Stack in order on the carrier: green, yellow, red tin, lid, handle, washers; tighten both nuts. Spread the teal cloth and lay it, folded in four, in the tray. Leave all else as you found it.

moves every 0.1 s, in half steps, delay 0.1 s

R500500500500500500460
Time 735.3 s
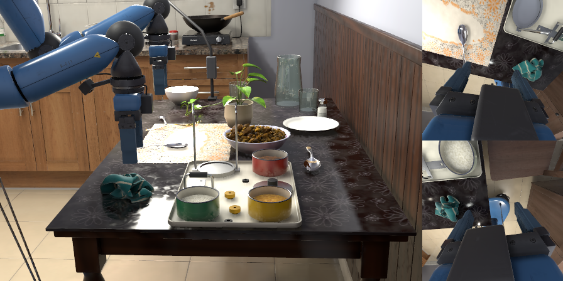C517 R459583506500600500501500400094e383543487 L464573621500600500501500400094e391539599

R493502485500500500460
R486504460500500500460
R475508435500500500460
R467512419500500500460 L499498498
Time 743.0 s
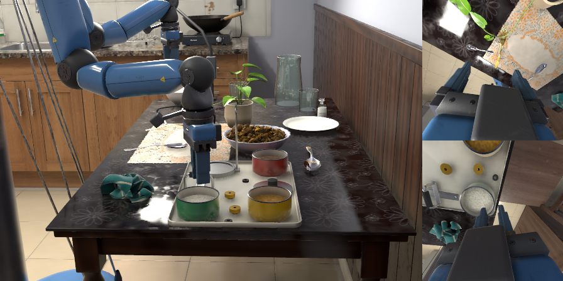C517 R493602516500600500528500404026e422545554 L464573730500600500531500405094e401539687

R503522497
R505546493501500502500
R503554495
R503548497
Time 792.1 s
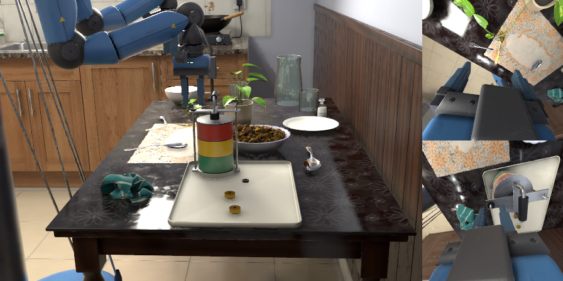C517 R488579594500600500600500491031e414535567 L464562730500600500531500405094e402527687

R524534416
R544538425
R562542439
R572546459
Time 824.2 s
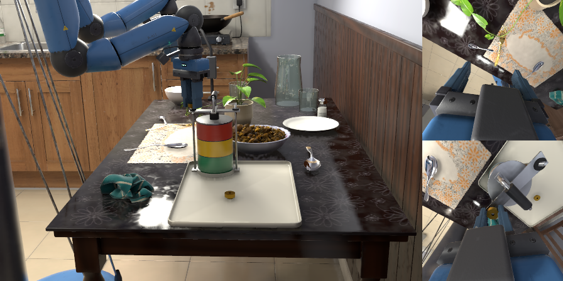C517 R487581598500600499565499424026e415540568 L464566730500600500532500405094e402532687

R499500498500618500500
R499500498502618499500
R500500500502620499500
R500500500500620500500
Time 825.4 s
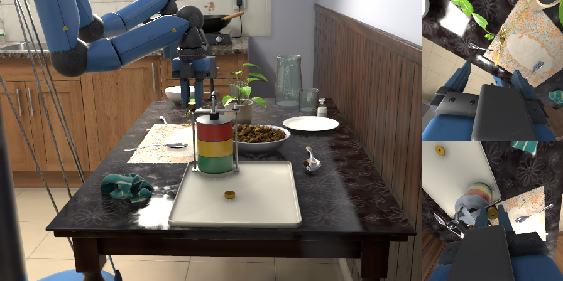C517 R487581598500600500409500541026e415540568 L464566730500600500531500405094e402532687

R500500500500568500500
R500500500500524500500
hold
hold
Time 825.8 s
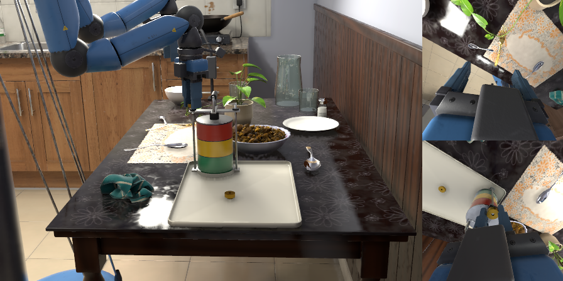C517 R487581598500600500442500582026e415540568 L464566730500600500531500405094e402532687

R500500500500500500512
hold
hold
hold
R499500498500492500500
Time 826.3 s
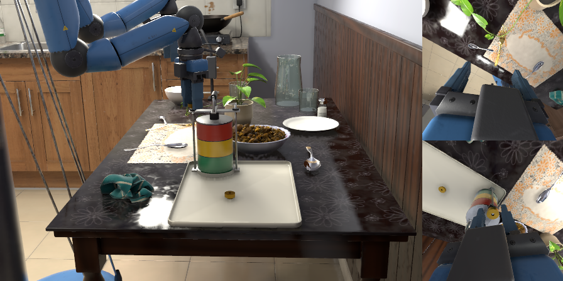C517 R487581598500600500442500582038e415540568 L464566730500600500531500405094e402532687

R499500498500450500500
R500498500502406499500
R500498500502386499500
R500500500500382500500
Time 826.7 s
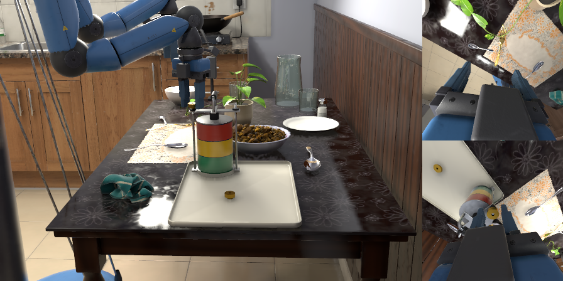C517 R487581598500600501411500546038e415540568 L464566730500600500531500405094e402532687

R500500500500382500500
R500500500500380500500
R499500498499380498500
R498500501499382498500
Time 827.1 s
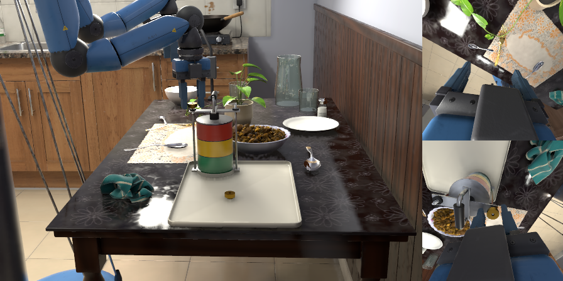C517 R487581598500600500409500459038e415540568 L464566730500600500531500405094e402532687

R498498501500382500500
R500498500500382500500
R502500499500382500500
R500500500498382501500
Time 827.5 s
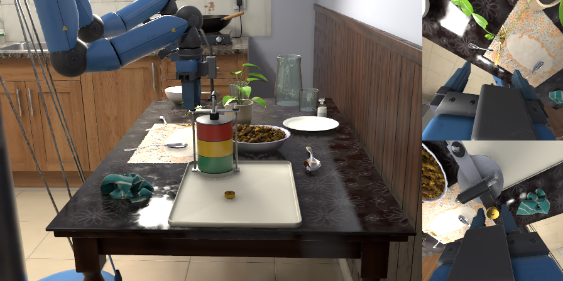C517 R487581598500600500475500403038e415540568 L464566730500600500531500405094e402532687

R500500500498382501500
R500500500500382500500
R500498500500382500500
R499498498500382500500
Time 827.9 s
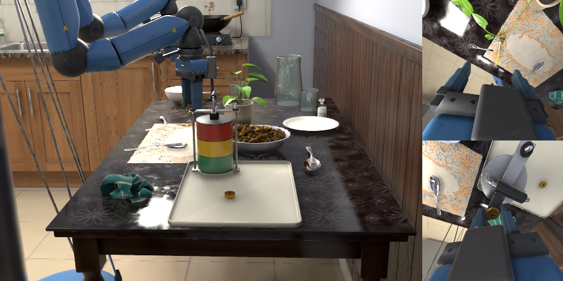C517 R487581598500600500560500420038e415540568 L464566730500600500531500405094e402532687

R500500500500382500500
R500500500500382500500
R500500500500382500500
R500500500500382500500
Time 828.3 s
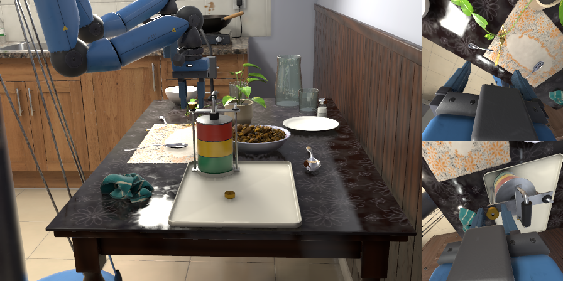C517 R487581598500600500600500498038e415540568 L464566730500600500531500405094e402532687

R500500500500382500500
R500498500500382500500
R499498498500382500500
R499500498502382499500
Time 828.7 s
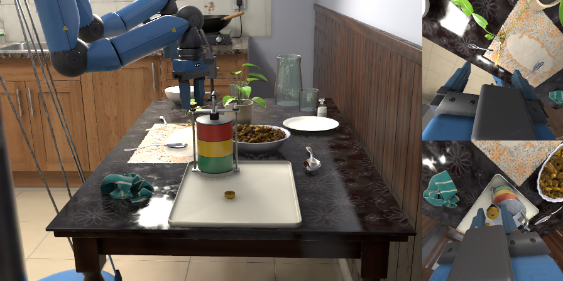C517 R487581598500600500564500577038e415540568 L464566730500600500531500405094e402532687

R498500501502382499500
R498500501500390500500
R500500500500430500500
hold
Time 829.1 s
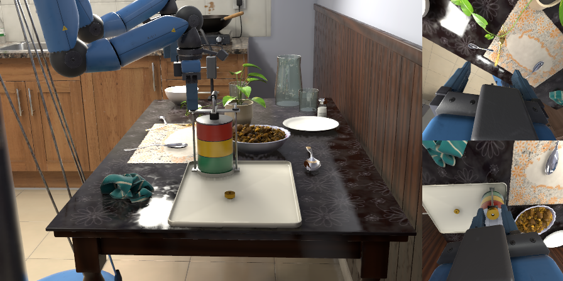C517 R487581598500600500487500599038e415540568 L464566730500600500531500405094e402532687

hold
hold
R500498500499500498478
hold
R500500500500500500500
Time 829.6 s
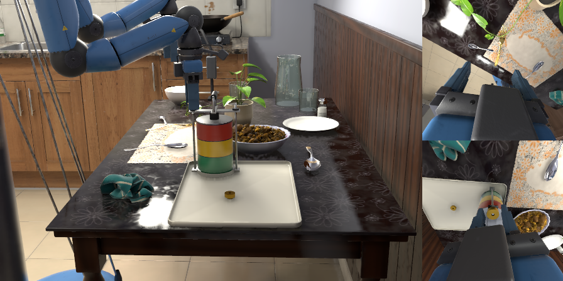C517 R487581598500600500483500598038e415540568 L464566730500600500531500405094e402532687

hold
hold
hold
R500498500500526500500
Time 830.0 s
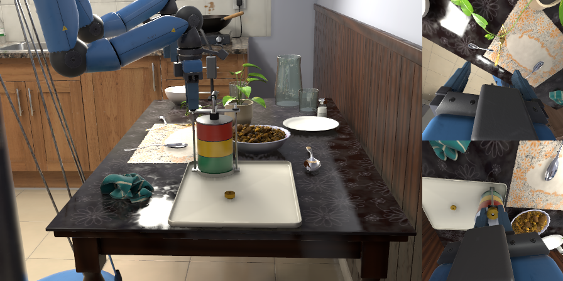C517 R487581598500600500483500598025e415540568 L464566730500600500531500405094e402532687

R500498500500574500500
R500500500500608500500
R500500500500618500500
R499500498500618500500
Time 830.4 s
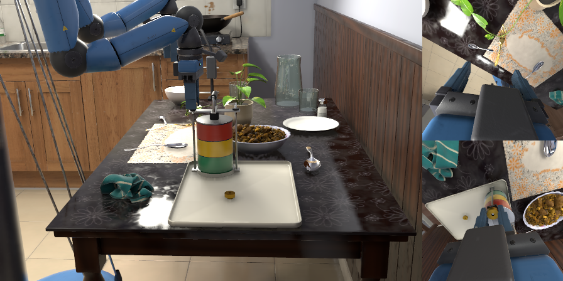C517 R487581598500600500530500595025e415540568 L464566730500600500531500405094e402532687

R499500498500618500500
R500500500500618500500
R500500500500618500500
R500500500500618500500
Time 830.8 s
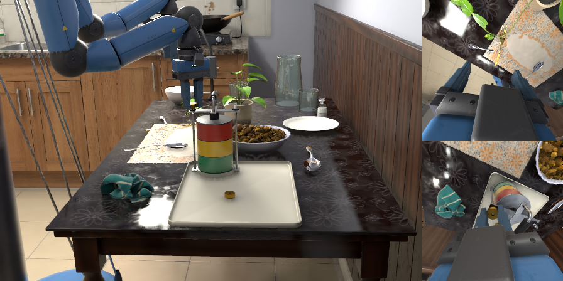C517 R487581598500600500593500536024e415540568 L464566730500600500531500405094e402532687

R500500500500618500500
R500500500500620500500
R500500500500618500500
R500500500500618500500
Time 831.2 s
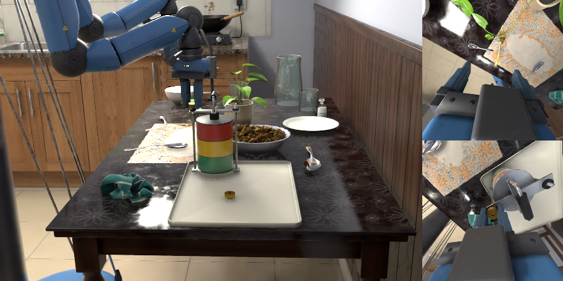C517 R487581598500600499586500449024e415540568 L464566730500600500531500405094e402532687

R500500500500618500500
R500500500500620500500
R500500500500618500500
R500500500500618500500
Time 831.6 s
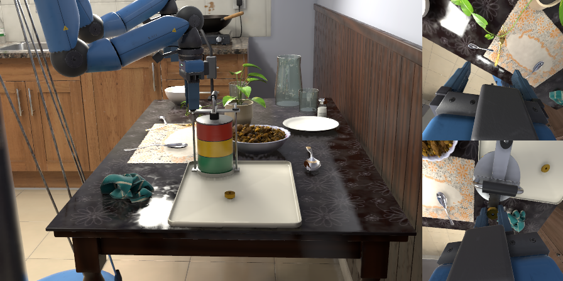C517 R487581598499600500514500401024e415540568 L464566730500600500531500405094e402532687

R500500500500618500500
R499500498500618500500
R499500498500618500500
R500500500500620500500
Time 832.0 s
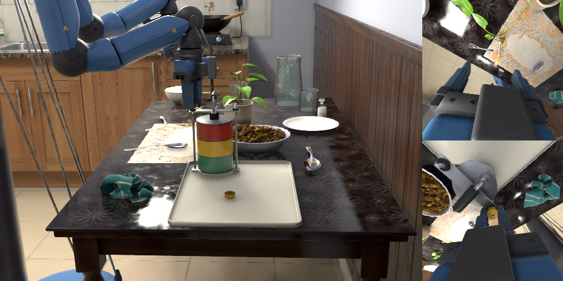C517 R487581598499600500431500427024e415540568 L464566730500600500532500405094e402532687

R500500500500620500500
R499500498500618500500
R499500498500618500500
R500500500500618500500
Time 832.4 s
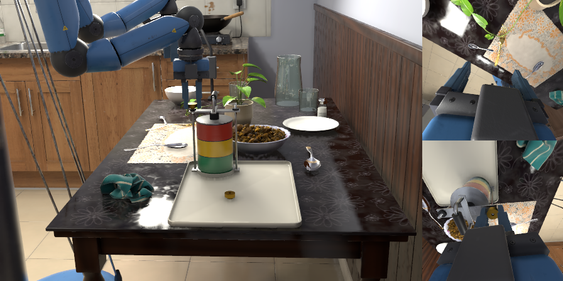C517 R487581598500600501400500509024e415540568 L464566730500600500532500405094e402532687

R500500500500618500500
R499500498500592500500
R499500498500544500500
hold
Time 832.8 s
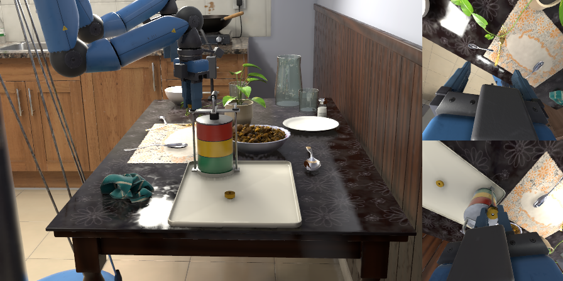C517 R487581598500600501438500579024e415540568 L464566730500600500531500405094e402532687

hold
R499500498500500500516
hold
hold
hold
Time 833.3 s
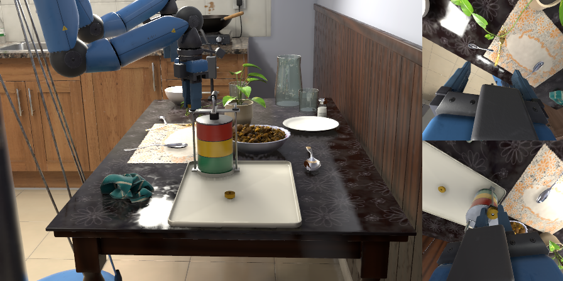C517 R487581598500600500442500582029e415540568 L464566730500600500532500405094e402532687

hold
hold
R500494500
R498476494499494498500
R493458482499482496500
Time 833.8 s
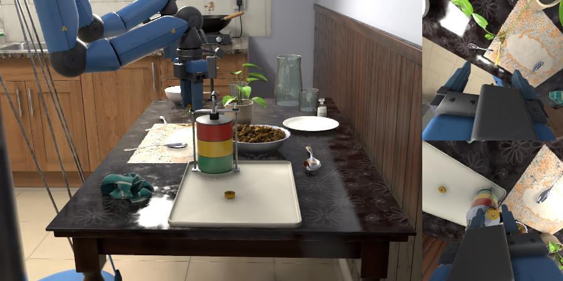C517 R487581598500600500442500582040e415540568 L464566730500600500531500405094e402532687

R485468450501454492500
R481490423500424487500
R490518418500412490500
R505538424497410497500
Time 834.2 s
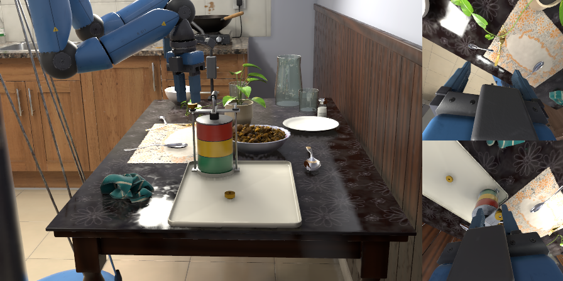C517 R484575588506600502418504558040e408540564 L464567730500600500531500405094e402532687

R519558428494408502500
R531570431491406505500
R541576433492408506500
R545576435492412506500
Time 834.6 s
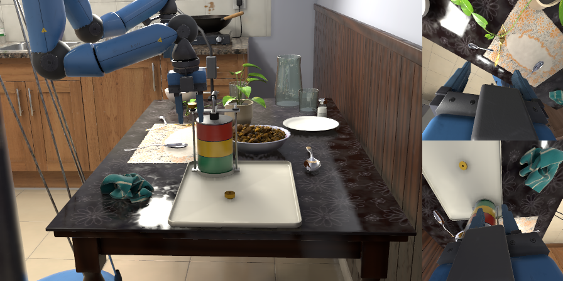C517 R488587572504600503400504492040e407540564 L464566730500600500532500405094e402532687

R549576439494416502500
R553576441497416500500
R555576444497420500500
R556572449497426500500
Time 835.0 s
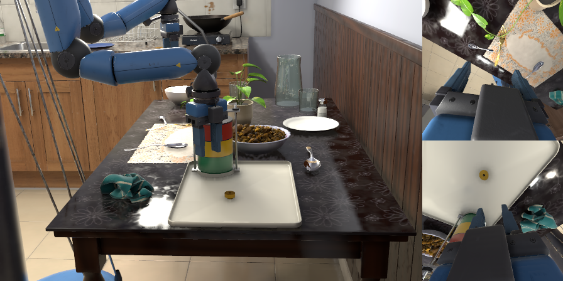C517 R498604558500600501426501433040e419539563 L464566730500600500531500405094e402532687

R550558459499440498500
R537542472499458498500
R520522486499476498500
R506506495
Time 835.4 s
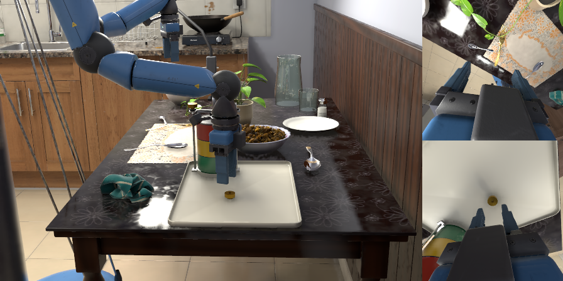C517 R509617549500600500463500407040e432536560 L464566730500600500531500405094e402532687

hold
hold
R501518502
R501540502
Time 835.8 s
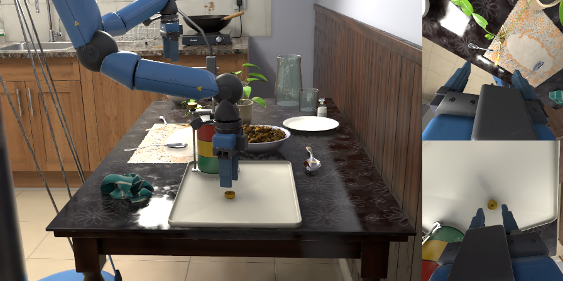C517 R509618549500600500466500406040e434536559 L464566730500600500531500405094e402532687

R501544502
R501536502
R500520500
hold
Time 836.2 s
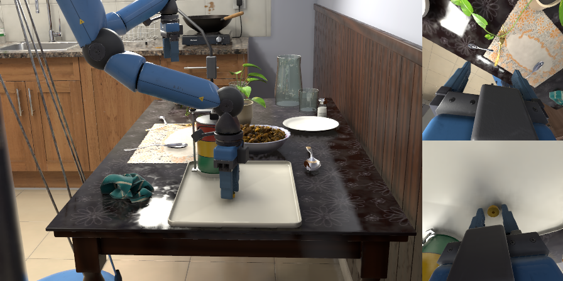C517 R510626549500600500466500406040e437534559 L464566730500600500531500405094e402532687

hold
hold
R500500500500502500460
R500500500
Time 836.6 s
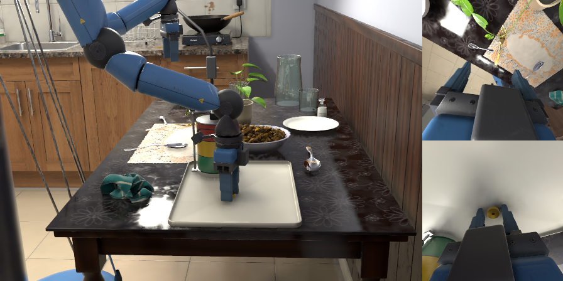C517 R509627549500600500466500406040e438534559 L464566730500600500531500405094e402532687

R500498500500500500500
hold
hold
hold
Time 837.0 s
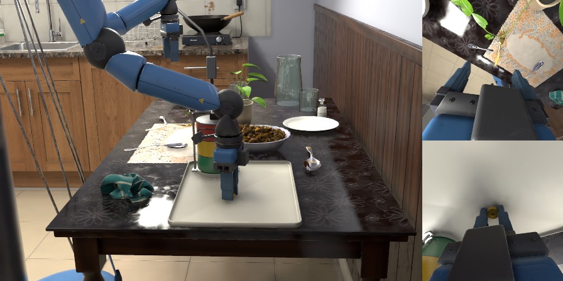C517 R510627549500600500466500406026e438534559 L464566730500600500531500405094e402532687

R500494500
R500472503500494500500
R500446510500484500500
R500430526500454500500
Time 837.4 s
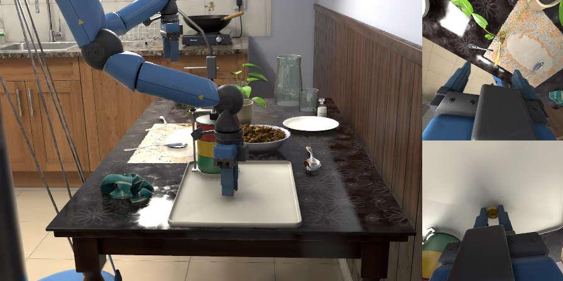C517 R510623549500600500469500405026e436535559 L464566730500600500531500405094e402532687

R500426541500422500500
R502426550500408500500
R503428552500406503500
R503430552500404503500
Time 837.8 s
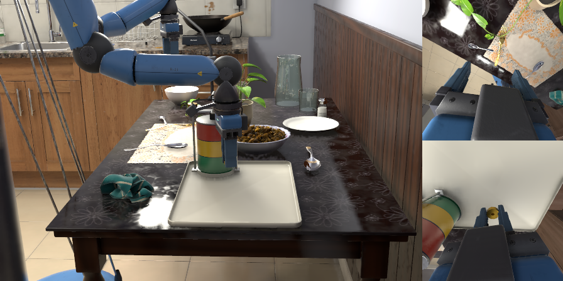C517 R510606558501600500525500403026e431537562 L464566730500600500532500405094e402532687

R505432550500404500500
R504438546500406500500
R503444542501406502500
R505448537501406502500
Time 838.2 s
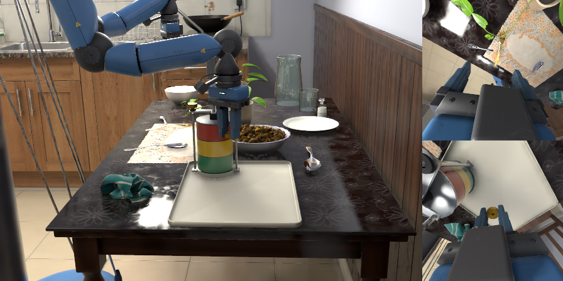C517 R511592569500600500583499444026e430537565 L464566730500600500531500405094e402532687

R505452537500406500500
R506454539500406500500
R506456539500406500500
R504464540500406500500
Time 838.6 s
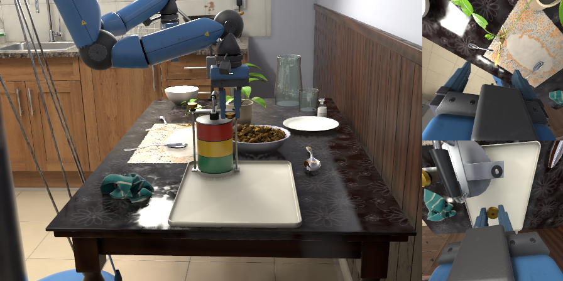C517 R512582577500600500599500512026e433536567 L464566730500600500531500405094e402532687

R503472542500406500500
R501476543500406500500
R501482543500406500500
R501490543500408500500
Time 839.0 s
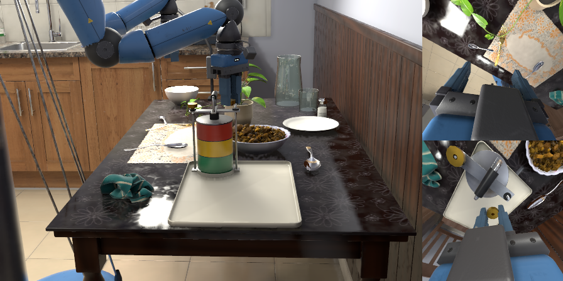C517 R513576586500600500567500575026e436535570 L464566730500600500531500405094e402532687

R501496543500414500500
R502500534500432500500
R499500524500450500500
R499500511500474500500
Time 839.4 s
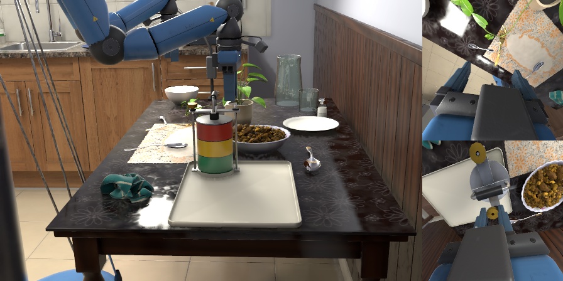C517 R513575595500600499515501599026e438534573 L464566730500600500532500405094e402532687

hold
R500500500
hold
hold
R504500499
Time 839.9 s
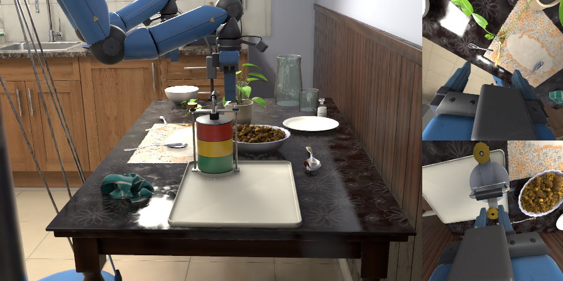C517 R513575596500600500508500600026e438533573 L464566730500600500531500405094e402532687

R507502499503498500500
R510504500
R510504500500500500500
R509504498
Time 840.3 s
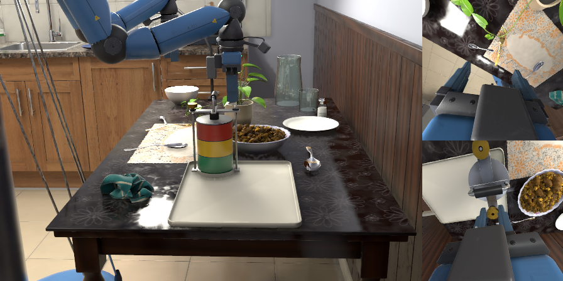C517 R515576596500600501507499600026e439533573 L464566730500600500532500405094e402532687

R509504498
R504506499
R503510500
R500510500
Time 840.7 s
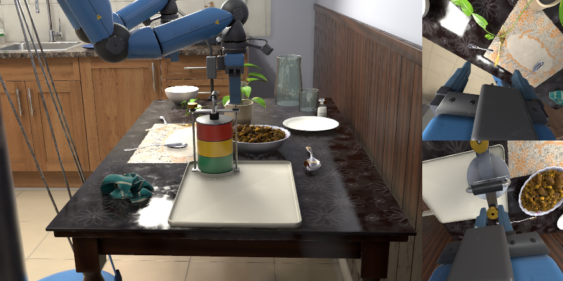C517 R516578595500600500507500600026e441532574 L464566730500600500531500405094e402532687

R500510500
R499512498
R499510498
hold
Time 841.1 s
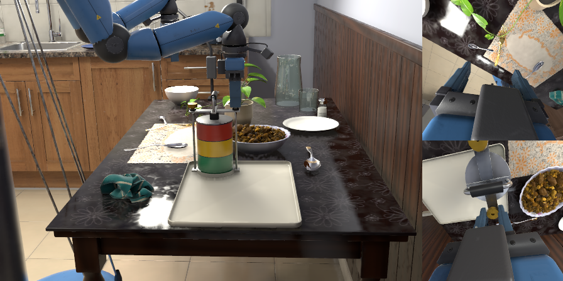C517 R516580595500600500507500600026e440532574 L464566730500600500532500405094e402532687

R500498500
hold
hold
hold
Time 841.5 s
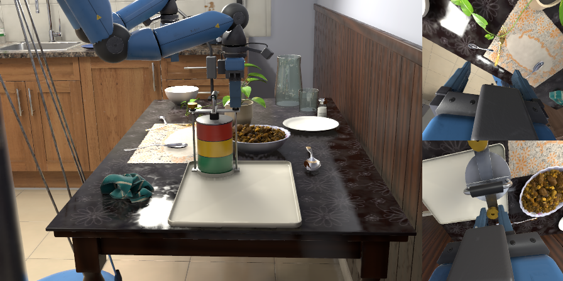C517 R516580595500600500507500600026e440533574 L464567730500600500531500405094e402532687

hold
hold
R500500500502548499500
R500500500502598499500
R500500500502614499500
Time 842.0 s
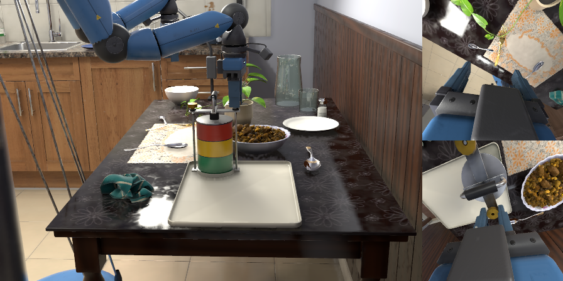C517 R516580595500600500532500595026e440533574 L464566730500600500531500405094e402532687

R500500500503616500500
R500500500503616500500
R500500500500616500500
R500500500500616500500
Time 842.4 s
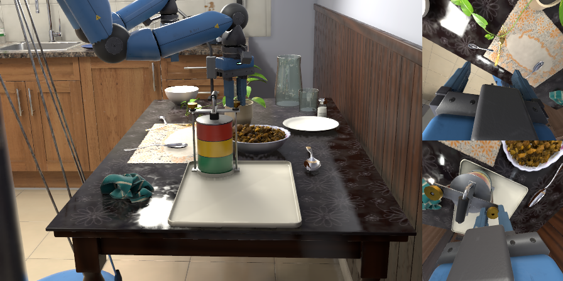C517 R516580595500600501593499536026e440533573 L464566730500600500531500405094e402532687

R499500498500616500500
R499500498500614500500
R500500500500616500500
R500500500500616500500
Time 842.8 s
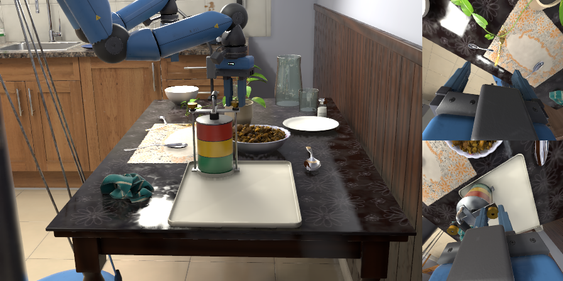C517 R516580595501600500588499452026e440533573 L464566730500600500532500405094e402532687

R499500498502616499500
R499500498502616499500
R500500500501616502500
R500500500501616502500
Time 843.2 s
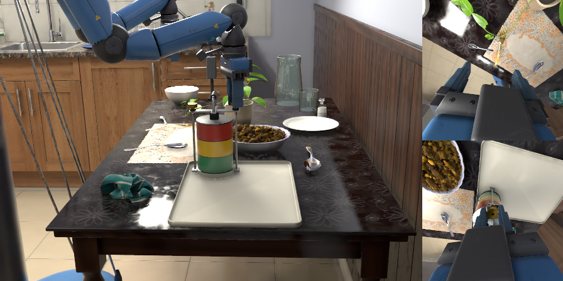C517 R516580595501600500518500402026e440533574 L464566730500600500532500405094e402532687

R499500498501616502500
R499500498500616500500
R500500500500616500500
R500500500500616500500
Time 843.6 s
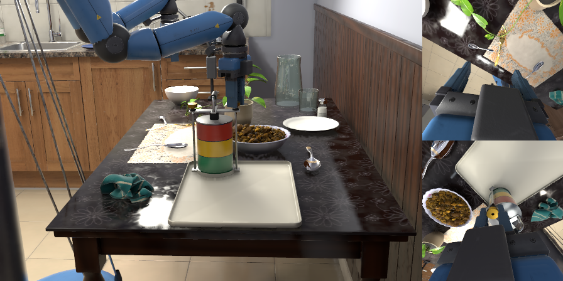C517 R516580595500600499436499423026e440533574 L464566730500600500532500405094e402532687

R499500498502614499500
R499500498502616499500
R500500500500616500500
R500500500500616500500
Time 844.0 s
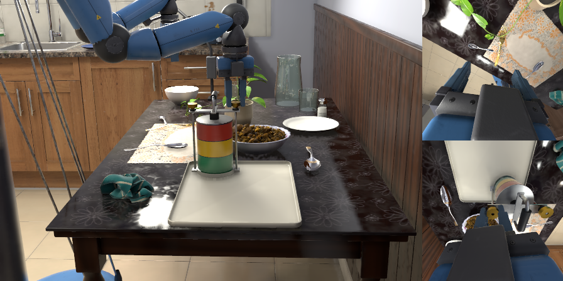C517 R516580595500600500400500500026e440533574 L464566730500600500532500405094e402532687

R500500500500616500500
R500500500500616500500
R500500500500608500500
R500500500502568499500
